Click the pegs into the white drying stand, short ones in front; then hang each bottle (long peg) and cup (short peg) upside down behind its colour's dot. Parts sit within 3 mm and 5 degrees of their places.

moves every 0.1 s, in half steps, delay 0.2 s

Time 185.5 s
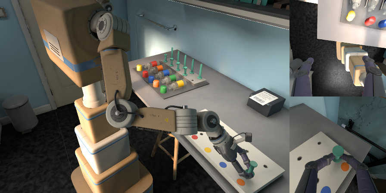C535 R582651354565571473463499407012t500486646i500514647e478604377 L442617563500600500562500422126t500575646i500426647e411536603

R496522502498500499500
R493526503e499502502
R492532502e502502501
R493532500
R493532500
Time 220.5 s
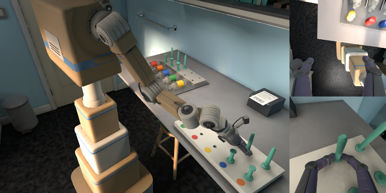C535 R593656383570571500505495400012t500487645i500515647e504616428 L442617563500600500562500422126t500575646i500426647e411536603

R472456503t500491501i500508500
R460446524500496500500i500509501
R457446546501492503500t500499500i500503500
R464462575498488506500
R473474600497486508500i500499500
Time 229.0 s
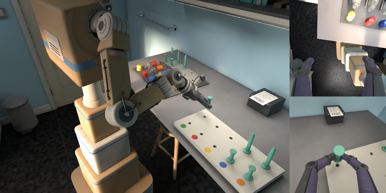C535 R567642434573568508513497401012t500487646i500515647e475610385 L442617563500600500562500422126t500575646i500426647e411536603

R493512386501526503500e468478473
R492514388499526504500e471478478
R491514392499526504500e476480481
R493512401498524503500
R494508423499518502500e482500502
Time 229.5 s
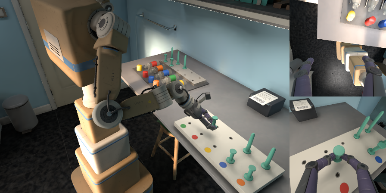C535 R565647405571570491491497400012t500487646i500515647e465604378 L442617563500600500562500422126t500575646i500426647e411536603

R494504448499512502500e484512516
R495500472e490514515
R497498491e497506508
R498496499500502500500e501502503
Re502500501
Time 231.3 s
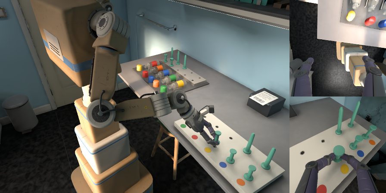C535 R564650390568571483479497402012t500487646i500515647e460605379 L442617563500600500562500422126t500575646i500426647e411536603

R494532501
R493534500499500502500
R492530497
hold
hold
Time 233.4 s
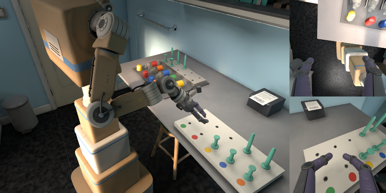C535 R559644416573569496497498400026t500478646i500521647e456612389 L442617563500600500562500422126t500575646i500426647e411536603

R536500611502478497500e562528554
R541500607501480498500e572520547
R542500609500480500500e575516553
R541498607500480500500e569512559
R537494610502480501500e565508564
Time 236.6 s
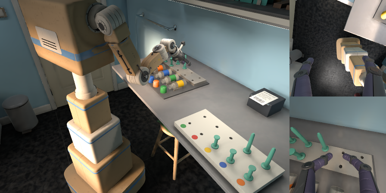C535 R560643546555571544563499422026t500478646i500521647e486619470 L408617585500600500576500436126t500575646i500426647e368536617

hold
hold
hold
hold
hold
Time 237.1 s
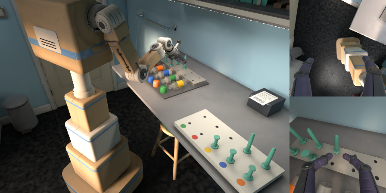C535 R554644557553571547567500425026t500478646i500521647e484619475 L401617588500600500580500439126t500575646i500426647e361536618

hold
hold
R507512504
R514530515
R523546523
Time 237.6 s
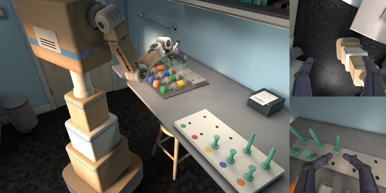C535 R553643557553571547567500425026t500478646i500521647e484619475 L401617588500600500580500439126t500575646i500426647e361536619

R528552526
R528544524
R522530517t500504500i500495500
R512516511
Rt500504500i500495500
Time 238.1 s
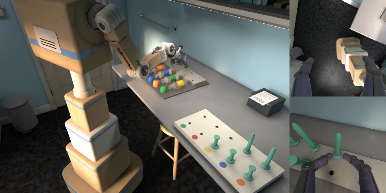C535 R560654563553571547567500425026t500478646i500521647e487617481 L401617588500600500580500439126t500575646i500426647e361536619

R498498499t500504500i500495500
Rt500504500i500495500
Rt500504500i500495500
Rt500501499i500496498
Rt500506497i500489495
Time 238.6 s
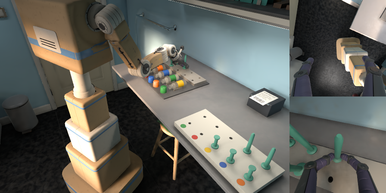C535 R561657564553571547567500425014t500484646i500515647e488616483 L401617588500600500580500439126t500575646i500426647e361536619

R499488497t500511495i500482491
R499474497t500512495i500481491
R498466499
R499462494
R502458475500506500500
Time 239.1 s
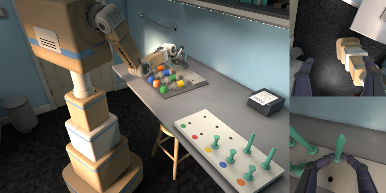C535 R562655564553571547567500425012t500485645i500514647e488616483 L401617588500600500580500439126t500575646i500426647e361536619

R505458450500512500500
R510466425500516500500e502510458
R514476405499520502500
R515482392499524502500
R515484385499528502500
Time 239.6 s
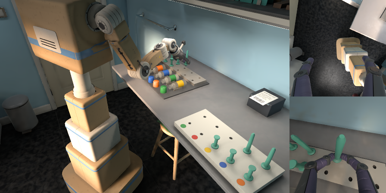C535 R563646555556571544561500421012t500485645i500514647e487618478 L401617588500600500580500439126t500575646i500426647e361536619

R515486385500528500500
R515488385500528500500
R517488383500528500500
R517488386499526502500
R518488384500526500500
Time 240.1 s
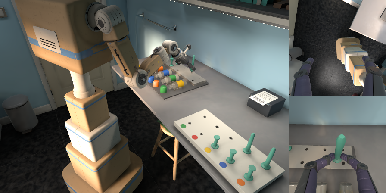C535 R566642529563571531544501410012t500485645i500514647e484621462 L401617588500600500580500439126t500575646i500426647e361536619

R517490383498528499500
R517490383498528499500
R518490384498526499500e489496463
R518492384498528499500e485498473
R517492386498528499500e488500482
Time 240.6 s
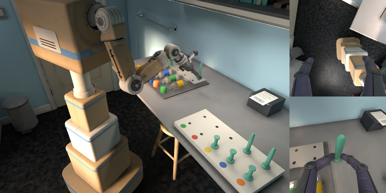C535 R571640496569571514520501402012t500485645i500514647e478621452 L401617588500600500580500439126t500575646i500426647e361536619

R517494383498528499500e486502493
R517498383498526499500e491502496
R518500384498526499500e496500499
R517504383498528499500
R517508383498528499500
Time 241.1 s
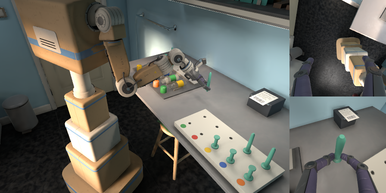C535 R575639466570571497496500400012t500485645i500514647e473622451 L401617588500600500580500439126t500575646i500426647e361536619

R518510381498528499500
R517512386498526499500
R517514386499526497500
R516518388498526499500
R516520388500526500500e529488469
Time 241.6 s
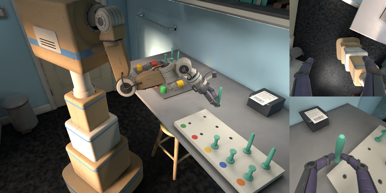C535 R579642436568571481473500404012t500485645i500514647e475622452 L401617588500600500580500439126t500575646i500426647e361536619

R515520392500526500500e531486465
R514518398498524499500
R510512422498520499500
R505506446498514499500
R502502472
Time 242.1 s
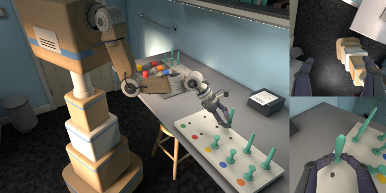C535 R583648408562571466452500412012t500485645i500514647e483619446 L401617588500600500580500439126t500575646i500426647e361536619

R500498490
hold
hold
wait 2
R497496501
R496496502
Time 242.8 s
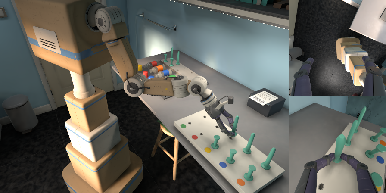C535 R584650400560570462447499415012t500485645i500514647e485618444 L401617588500600500580500439126t500575646i500426647e360536619

hold
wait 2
R497504501498500503500
R496514499496500507500
R496520499
R496524499497500501500
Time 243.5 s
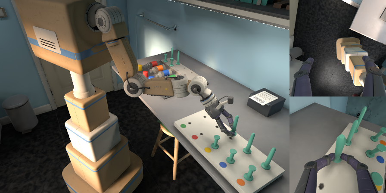C535 R584650401559571462447499415012t500485645i500514647e485618444 L401617588500600500580500439126t500575646i500426647e360536619

R494524501
R493528500
R492534502
R492534502
R492534502
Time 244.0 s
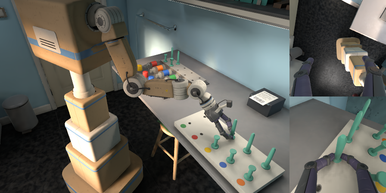C535 R584655401559570460447496415012t500486645i500514647e485618443 L401617588500600500580500439126t500575646i500426647e361536619

hold
R493526500503500507500
hold
hold
R494508498
R495494497
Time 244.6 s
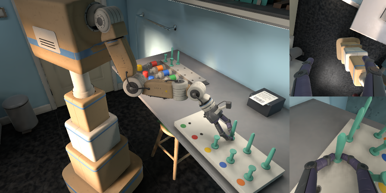C535 R584656401560569459447496415012t500486644i500515647e485618444 L400617588500600500580500439126t500575646i500426647e361536619

R497490498t500506498i500486494
R494486498t500498500i500498498
R485474504t500492501i500507499e490500490
R475460515t500492501i500509500
R466454540500494500500t500493501
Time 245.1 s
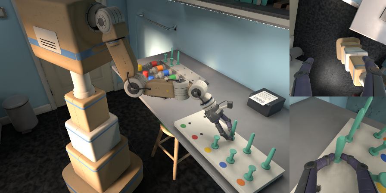C535 R584655401558571460447496415013t500484645i500513646e485618444 L401617588500600500580500439126t500575646i500426647e361536619

R463456565501488503500t500499501i500503501
R463464586501480503500i500499500
R467476598501474503500t500502500
R470484608501472503500i500499500
R472488609499472504500
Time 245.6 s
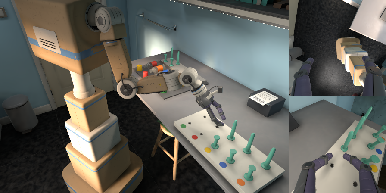C535 R576645416561572466456495410026t500478646i500521647e477620444 L401617588500600500580500439126t500575646i500426647e361536619

R473490607501472506500
R473490607502472504500
R474490610502470504500
R475492609501470503500
R474494610502470501500
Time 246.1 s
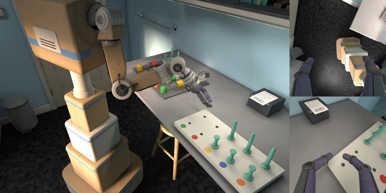C535 R570643444565574482479494402025t500479646i500521647e469621445 L401617588500600500580500439126t500575646i500426647e361536619

R474494610502470501500
R473494607503470502500
R473496607504470501500
R472496612503470499500
R472498612503470499500
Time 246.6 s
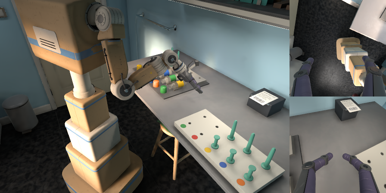C535 R564642472566575499505495400025t500479646i500521647e470620440 L401617588500600500580500439126t500575646i500426647e361536619

R470500608503470499500
R468500611506470499500
R469502607504470498500e514506533
R467502608503470499500e512508542
R467504608503470499500e513508545
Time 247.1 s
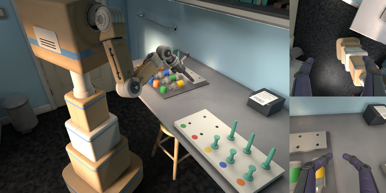C535 R557643501565574518530497405025t500479646i500521647e477619441 L401617588500600500580500439126t500575646i500426647e361536619

R466506607504472501500e510510550
R465506605506472499500e505510554
R462506605504472498500e501510559
R462510605503472499500e499508562
R462512605503474499500e498506564
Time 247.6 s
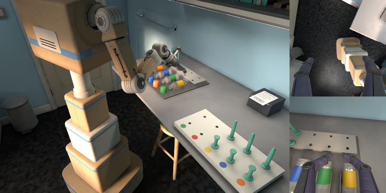C535 R550645529559573535553498415025t500479646i500521647e482620451 L401617588500600500580500439126t500575646i500426647e361536619

R462512602506474499500e495502564
R462512602506474499500
R461512600503474499500
R465512590503478499500
R473508571503482499500
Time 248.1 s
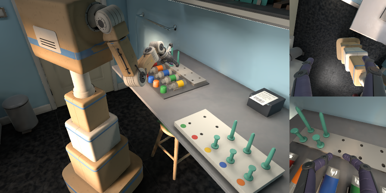C535 R542648554551572548569499428025t500479646i500521647e483621466 L401617588500600500580500439126t500575646i500426647e361536619

R481504545503488499500
R491500520
R497500505
R498498499500498500500
hold
